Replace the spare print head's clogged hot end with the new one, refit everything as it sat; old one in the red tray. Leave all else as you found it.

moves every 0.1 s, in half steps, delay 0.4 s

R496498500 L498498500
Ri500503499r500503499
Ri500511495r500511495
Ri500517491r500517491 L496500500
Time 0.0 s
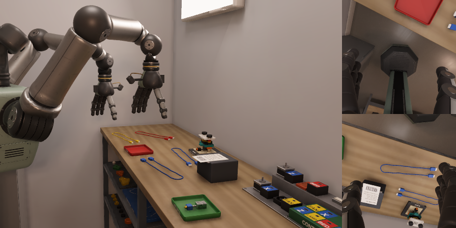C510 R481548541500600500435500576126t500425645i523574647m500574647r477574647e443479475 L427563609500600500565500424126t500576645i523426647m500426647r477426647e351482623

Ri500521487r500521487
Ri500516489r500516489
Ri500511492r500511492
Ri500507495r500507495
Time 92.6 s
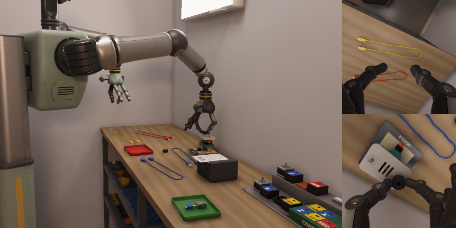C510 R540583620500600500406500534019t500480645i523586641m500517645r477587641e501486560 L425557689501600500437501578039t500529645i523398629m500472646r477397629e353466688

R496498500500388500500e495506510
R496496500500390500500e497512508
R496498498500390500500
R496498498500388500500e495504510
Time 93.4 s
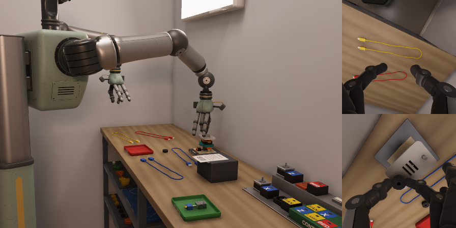C510 R540582620501600500476500403019t500480645i523579645m500517646r477581644e501485560 L426557689501600500437501578039t500529645i523398629m500472646r477397629e353466688

R494492498500388502500
R494490498500412500500
R496494496502456500500
hold
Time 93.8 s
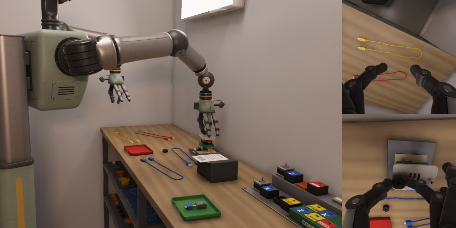C510 R540582621500600500555499417019t500481644i523578645m500517646r477581644e501485560 L426557689500600500437501578039t500529645i523398629m500472646r477397629e353466688

R498500496
hold
R498492498
R496478496500502500500
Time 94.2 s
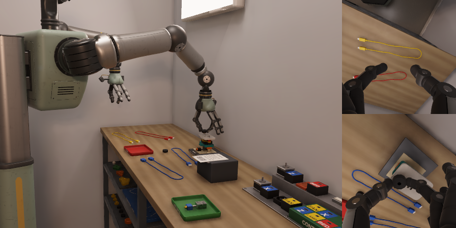C510 R540581621500600500584500446019t500481644i523578645m500518646r477581644e500481560 L425557689501600500437501578039t500529645i523398629m500472646r477397629e353466688

R497466492500512500500
R499462486500528500500
R499470480500542500500
R500488476500556500500
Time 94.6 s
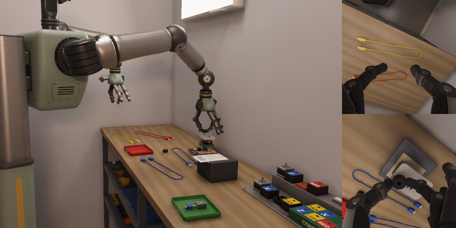C510 R540579621500600500583500445019t500481644i523578645m500518646r477581644e500480560 L425557690500600500437501578039t500529645i523398629m500472646r477397629e353466688

R500496470500574500500
R498500464500590500500
R499500458500600500500
R499498456500604502500
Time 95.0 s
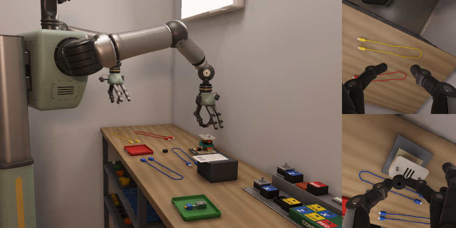C510 R540574617500600500564500423019t500481644i523578645m500518646r477581644e501478555 L425557689501600500437501578039t500529645i523398629m500472646r477397629e353466688

R499496458500606502500e514508467
R499498458498608500500e510502469
R499498460498606500500e508498468
R499498460500606500500e510502467
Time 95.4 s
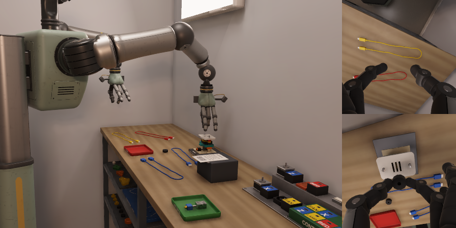C510 R540574610500600500497500400019t500481644i523578645m500518646r477581644e506481546 L425557689501600500437501578039t500529645i523398629m500472646r477397629e353466688

R499498460500606500500e508500466
R499500458500606500500e508502468
R499500460500606500500e506500470
R501498458500608500500e504496468
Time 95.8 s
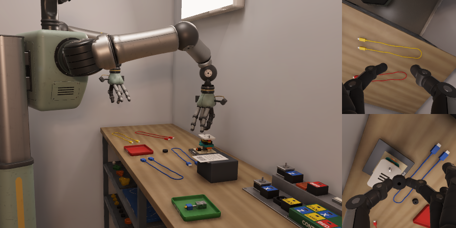C510 R540574601500600500426500433019t500481644i523578645m500518646r477581644e509481537 L425557689501600500437501578039t500529645i523398629m500472646r477397629e353466688

R499498460500606500500e502494468
R499498460500606500500e504504466
R499498460500606502500e502500468
R499500458500608502500e502502466
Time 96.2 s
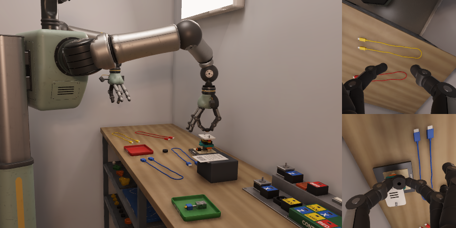C510 R540574592500600500400500506019t500481644i523578645m500518646r477581644e511480528 L425557689501600500437501578039t500529645i523398629m500472646r477397629e353466688

R499498460500608500500e502504468
R499498460500608500500e500500466
R499498460500608500500e500504468
R499498460500604500500e500502472
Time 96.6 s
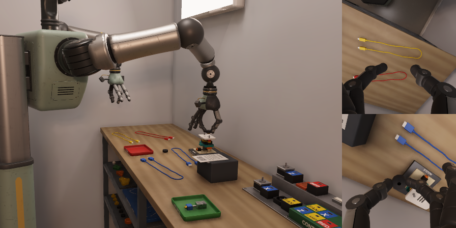C510 R540574584500600500434500575019t500481644i523578645m500518646r477581644e511480520 L425557689501600500437501578039t500529645i523398629m500472646r477397629e353466688

R499498460500600500500e498498472
R498496466500588500500
R498506474500570502500
R499516480500556502500
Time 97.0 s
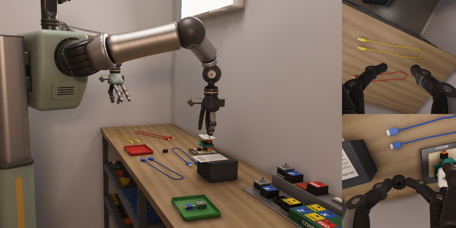C510 R540574576500600500507500600019t500481644i523578645m500518646r477581644e511480511 L425557689500600500437501578039t500529645i523398629m500472646r477397629e353466688

R499534486500538500500
R499550492500518498500
R496568496500506500500
R498584500
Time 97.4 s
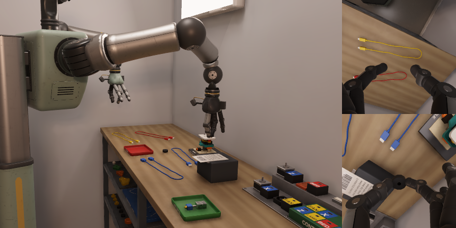C510 R540576570499600500559500581019t500481644i523578645m500518646r477581644e511482506 L425557689501600500437501578039t500529645i523398629m500472646r477397629e353466688

R498590500
R498576500
R498558498t500504499m500492498
R498538498t500501500m500499500
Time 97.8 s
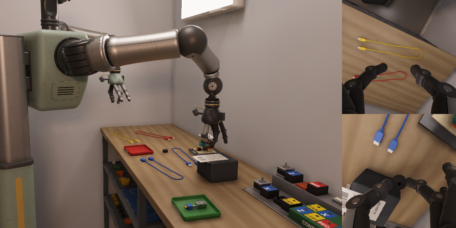C510 R540590569500600500566501575019t500481644i523578645m500518646r477581644e513490507 L425557689501600500437501578039t500529645i523398629m500472646r477397629e353466688

R498520500t500499500m500501500
hold
Rt500499500m500501500
Rt500499500
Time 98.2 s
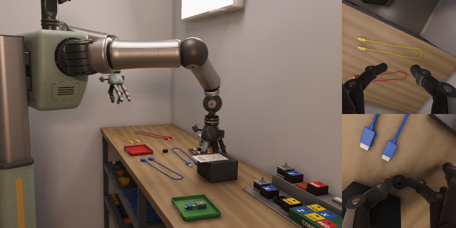C510 R540604569500600500566501576020t500481645i523578645m500518646r477581644e513497509 L426557689500600500437501578039t500529645i523398629m500472646r477397629e353466688

Rt500494500i500502499m500505500r500501499
Rt500493500i500513493m500506500r500511493
Ri500514492r500514492
Ri500516490r500516490
Ri500512491r500512491
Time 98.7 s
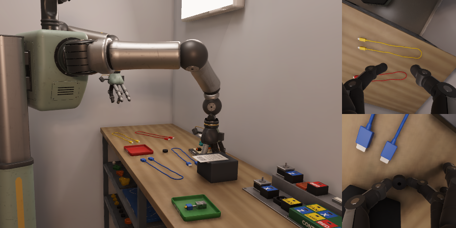C510 R540605569500600500566500576025t500478645i523579645m500521647r477581644e513497509 L426557689501600500437501578039t500529645i523398629m500472646r477397629e353466688

R498498500i500509493
Ri500506495
Rr500504496
R498498500
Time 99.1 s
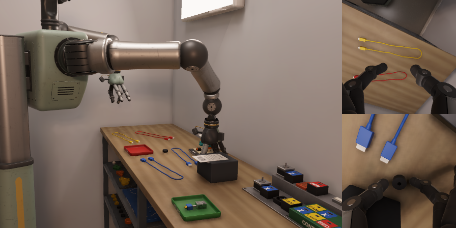C510 R540605569500600500565500576035t500473645i523596635m500526647r477598633e513497509 L425557689500600500437501578039t500529645i523398629m500472646r477397629e353466688

hold
R498496500
R498486498
R498470498
R498446498e498472498
R498426498e496460494
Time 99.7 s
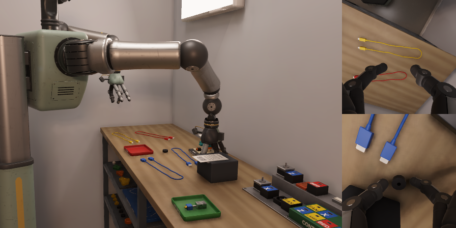C510 R540605569500600500566500576036t500472645i523602629m500526647r477599633e513497510 L426557689500600500437501578039t500529645i523398629m500472646r477397629e353466688

R498414500
R498416504500498500500t500498500m500502500
R499422518500488500500t500495500m500505500
R500434534498478500500t500491500m500509500e495456538
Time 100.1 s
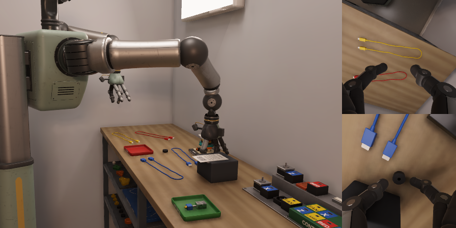C510 R540596569500600500566500576036t500472645i523602629m500526647r477599633e513491507 L426557689500600500437501578039t500529645i523398629m500472646r477397629e353466688

R500456554498466500500t500489500m500511500e495454566
R501474574500454500500t500488500m500511500e496470586
R500490594500442500500t500488500m500512500e493486602
R501498604500434500500t500488500m500512500e486492615
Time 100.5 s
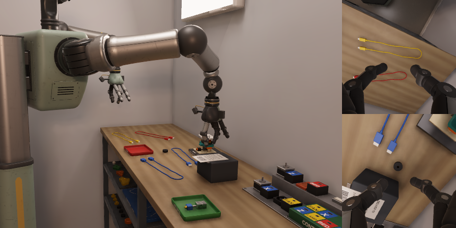C510 R540580572500600501561500579041t500470645i523602629m500529647r477599633e512483509 L425557689501600500437501578039t500529645i523398629m500472646r477397629e353466688

R501500608500432500500t500487500m500512500e480502621
R499498600500436498500t500487500m500511500e476512615
R498498582500446498500m500508500
R500500560502460500500
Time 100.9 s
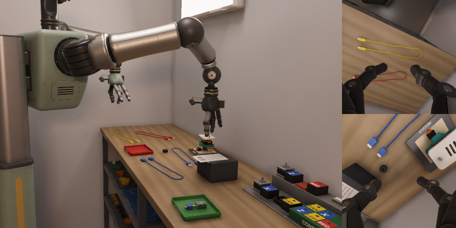C510 R541575589500600500527500596068t500457645i523602629m500542647r477599633e510478529 L425557689500600500437501578039t500529645i523398629m500472646r477397629e353466688

R500506534502476500500
R501510516502488500500
R500508502
hold
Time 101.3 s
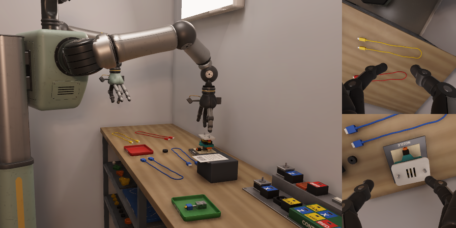C510 R541575610500600499484501599093t500444645i523602629m500555647r477599633e505480549 L425557690501600500437501578039t500529645i523398629m500472646r477397629e353466688

R498498496500500498500
R498498498
hold
hold
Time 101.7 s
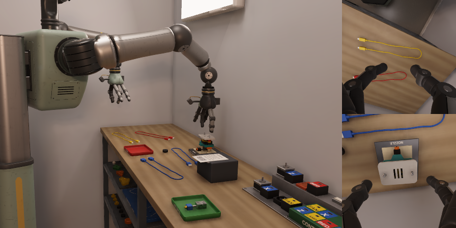C510 R542577614500600500476500597095t500443645i523602629m500556647r477599633e504481552 L425557689501600500437501578039t500529645i523398629m500472646r477397629e353466688

hold
hold
hold
R498500494
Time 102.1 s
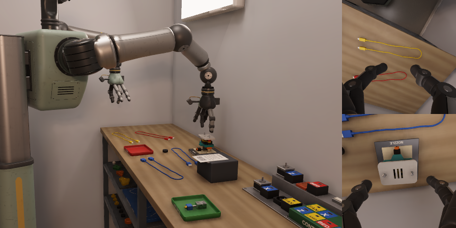C510 R542577614500600500476500597095t500443645i523602629m500556647r477599633e504481552 L425557689501600500437501578039t500529645i523398629m500472646r477397629e353466688

hold
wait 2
R500508496
R500520496
R500536498
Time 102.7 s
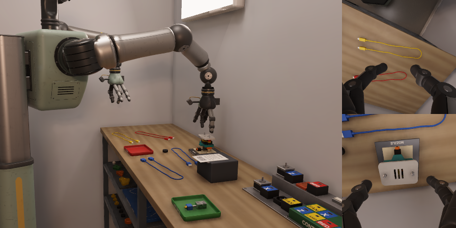C510 R542577613500600500476500597095t500443645i523602629m500556647r477599633e504481552 L425557689501600500437501578039t500529645i523398629m500472646r477397629e353466688

R500548498
R498556498
R498556498
R498548498
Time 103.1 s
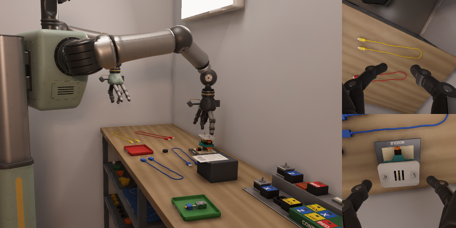C510 R542581613500600500476500597095t500443645i523602629m500556647r477599633e504484552 L425557689501600500437501578039t500529645i523398629m500472646r477397629e353466688

R498538498t500503500m500499500
R498528498t500507500m500496500
R498518496t500510500m500492500
R500508496t500510500m500490500
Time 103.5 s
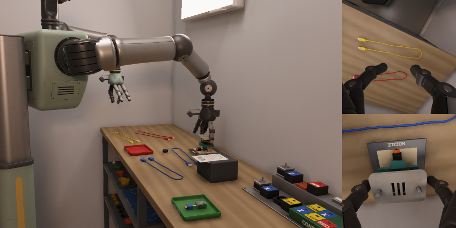C510 R542593613500600500476500597095t500443645i523602629m500556647r477599633e505492554 L425557689501600500437501578039t500529645i523398629m500472646r477397629e353466688

Rm500490500
R498498498t500505500m500496500
Rt500494500m500499500
Rt500498500i500499501m500493500r500503497
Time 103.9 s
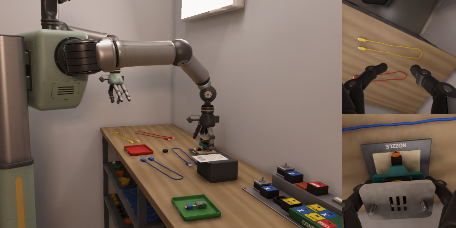C510 R542598613500600500476500597080t500451645i523602629m500549647r477599633e505495555 L425557689501600500437501578039t500529645i523398629m500472646r477397629e353466688

Rt500504500i500496503m500487499r500499500
Rt500511500i500493506m500480498r500497503
Ri500494505r500495503
Rt500512499i500494505m500481497r500496503
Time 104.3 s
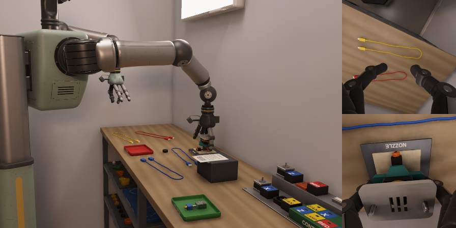C510 R542598613500600500476500597077t500450645i523602630m500545647r477598633e505495555 L425557689501600500437501578039t500529645i523398629m500472646r477397629e353466688

Ri500494505r500495503
Rt500512499i500494504r500493504
R498494496r500495503
R498488498i500496502r500494503
